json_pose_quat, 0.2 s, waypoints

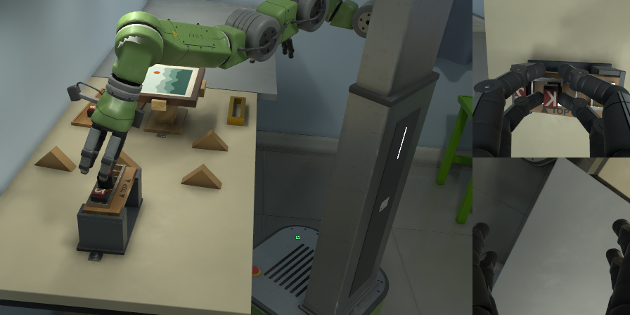R 364 -110 97, 0 -1 -100, 34 94 -1, 126, tips 18 -74 147, 18 74 147, -18 74 147, -18 -74 147. L 107 736 137, 10 33 -94, 63 -75 -20, 12, tips 18 14 146, 18 -14 147, -18 -15 147, -18 15 147. Base. Camera -592 1201 672, 54 -67 -52, -74 -66 9
{"right": {"position": [0.364, -0.110, 0.097], "rotation": [0.000, -0.171, -0.985, 0.003], "gripper": 0.126, "thumb": [0.018, -0.074, 0.147], "index": [0.018, 0.074, 0.147], "middle": [-0.018, 0.074, 0.147], "ring": [-0.018, -0.074, 0.147]}, "left": {"position": [0.107, 0.736, 0.137], "rotation": [0.142, -0.930, -0.322, -0.101], "gripper": 0.012, "thumb": [0.018, 0.014, 0.146], "index": [0.018, -0.014, 0.147], "middle": [-0.018, -0.015, 0.147], "ring": [-0.018, 0.015, 0.147]}, "base": [0.000, 0.000, 0.000]}

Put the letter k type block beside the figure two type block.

{"left": {"position": [0.108, 0.737, 0.134], "rotation": [0.143, -0.930, -0.322, -0.102], "gripper": 0.013, "middle": [-0.018, -0.007, 0.145], "ring": [-0.018, 0.008, 0.144]}}
